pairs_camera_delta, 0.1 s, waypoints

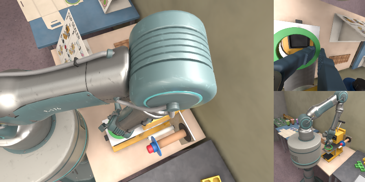R -88 105 828, -17 1 99, -19 -98 -3, 14. Base. Camera 1763, 7 -37 -93

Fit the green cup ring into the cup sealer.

position x=-2 y=+8 z=+20 rotation rx=+0.2 ry=+0.1 rz=+0.0 grip=-6 | base forward=+0 left=+0 turn_left=+0.0
